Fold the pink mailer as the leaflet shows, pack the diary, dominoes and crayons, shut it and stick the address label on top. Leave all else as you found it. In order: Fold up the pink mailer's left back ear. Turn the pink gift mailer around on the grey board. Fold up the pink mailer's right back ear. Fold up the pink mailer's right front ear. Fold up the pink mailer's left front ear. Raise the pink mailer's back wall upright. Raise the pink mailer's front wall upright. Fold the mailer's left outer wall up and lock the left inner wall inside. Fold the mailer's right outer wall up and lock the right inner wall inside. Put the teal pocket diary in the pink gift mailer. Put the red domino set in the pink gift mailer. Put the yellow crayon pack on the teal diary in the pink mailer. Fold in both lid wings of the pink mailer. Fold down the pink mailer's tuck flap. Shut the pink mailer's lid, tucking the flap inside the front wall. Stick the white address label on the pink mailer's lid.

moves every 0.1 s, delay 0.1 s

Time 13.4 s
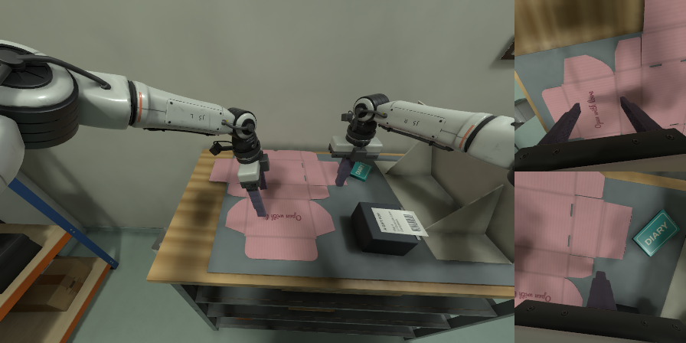C542 R569614363500600500600500496000e596535294 L504615345522597499505500600095e438518300 E500542

hold
hold
hold
hold
R499506501 L500512501
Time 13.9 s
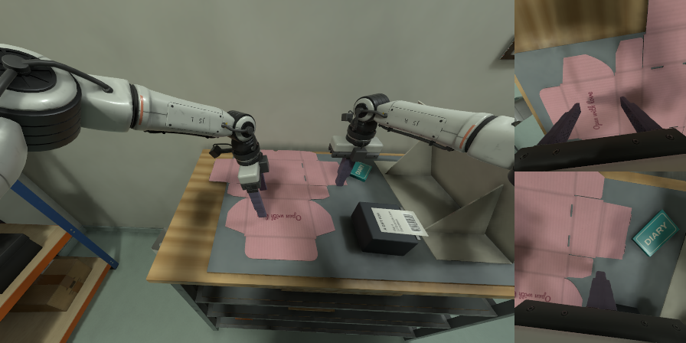C542 R569614364500600500600500496000e596535294 L504615345523597499504500600095e437518300 E500542

R499511501500501500500 L500524503e500521504
R500514502 L500524503e499522504
R500513502 L499517501e501514503
R500508501 L500513500e502510502
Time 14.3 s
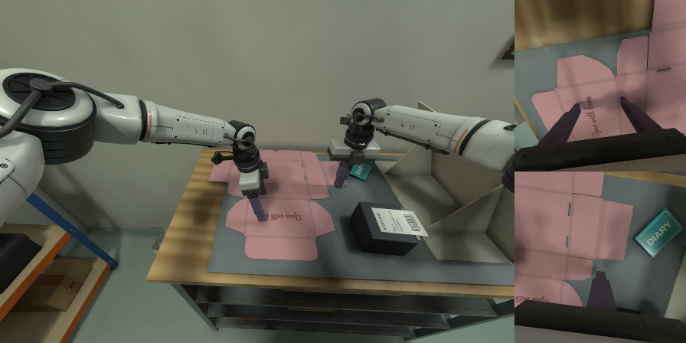C542 R569618364500600500600500495000e595537294 L504623346523597499504500600095e438525301 E500542

L500512500
L500511500
L500511500500500501500
hold
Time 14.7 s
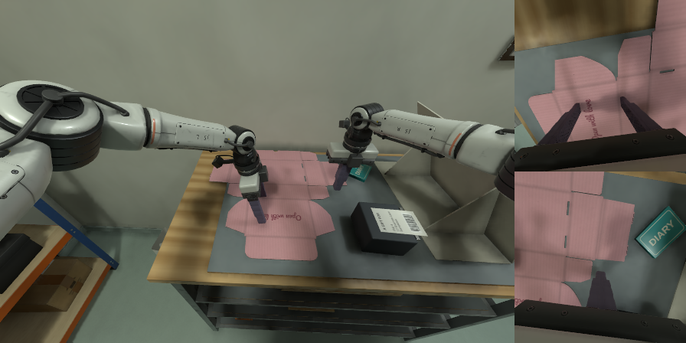C542 R569620365500600501600500496000e595539296 L504625346523597499504500600095e438527303 E500542

R500501501
hold
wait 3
R500501502
R500502503
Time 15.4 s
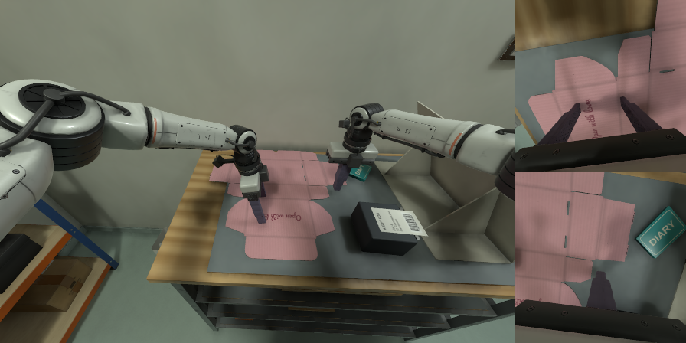C542 R569620365500600501600500496000e595538296 L504625346522598499504500600095e438527302 E500542

hold
hold
hold
R501508501 L500514500
R501515501499500500500 L500516500
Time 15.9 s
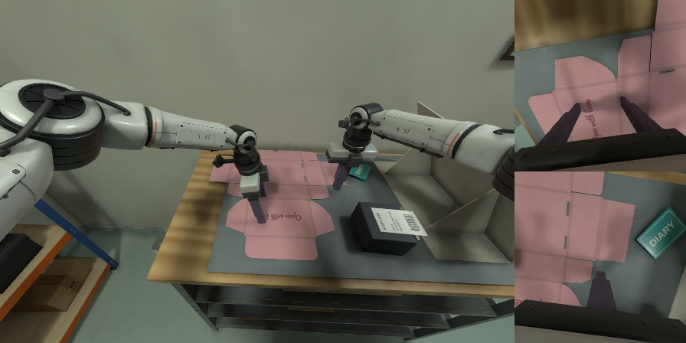C542 R569620365500600501600500496000e594539296 L504625346522598499504500600095e438527302 E500542

R499516501
R497513502
R494508502
R492505502
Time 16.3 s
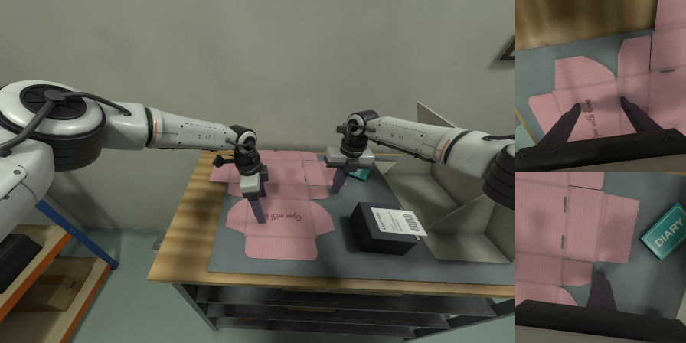C542 R568625365500600500600500495000e592542297 L504625347522598499504500600095e438527303 E500542

R491502502
R493502502
R495501502
hold
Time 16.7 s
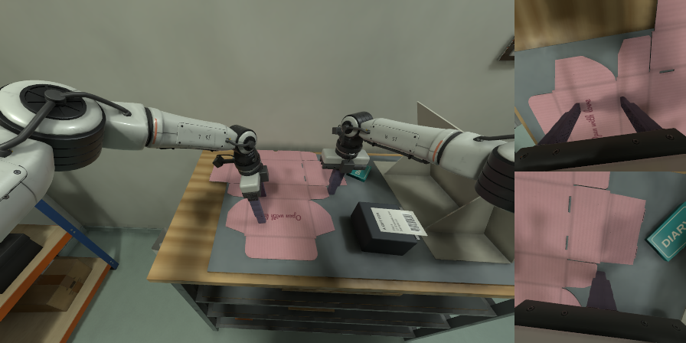C542 R566626365500600500600500495000e591542297 L504625347522598499504500600095e439527303 E500542

hold
R495502502
R494501502
R494501502500500504500
R494500502500500508500
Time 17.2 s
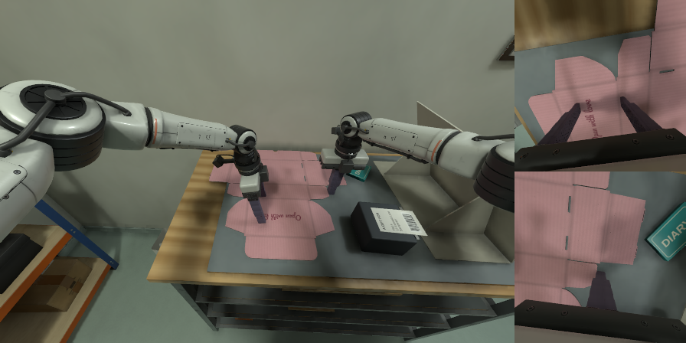C542 R565626365501600500600499495000e590542298 L503625347522598499504500600095e438527303 E500542

R494499502500499513500
R494497502501499516500
R493496502501500518500
R492494502501500519500
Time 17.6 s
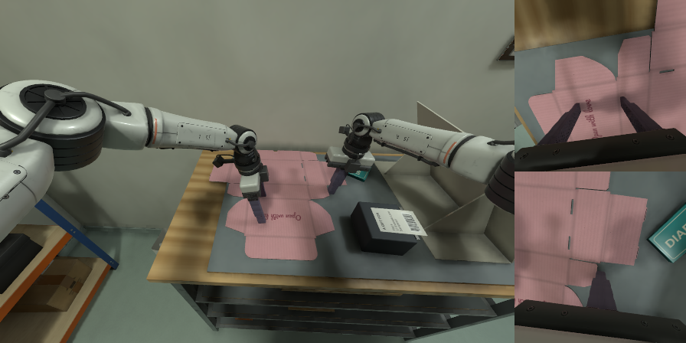C542 R565625365486599501599514495000e596543295 L503625347522598499504500600095e438527303 E500542

R491491502500500514500
R490488502500499509500
R488487502
R487487502
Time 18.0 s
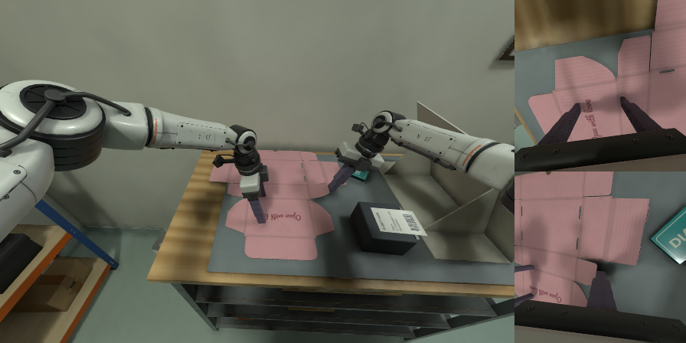C542 R564621365468595502594532495000e600545292 L503625347522598499504500600095e438527303 E500542

R484488502
R482490502
R478494503
R475498503
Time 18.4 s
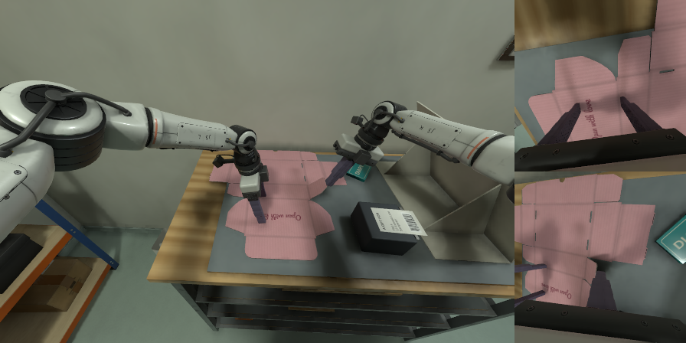C542 R560614366467594502594533496000e600542293 L503625347522598499504500600095e438527303 E500542

R474499503
R474500503
R474505503
R474510503
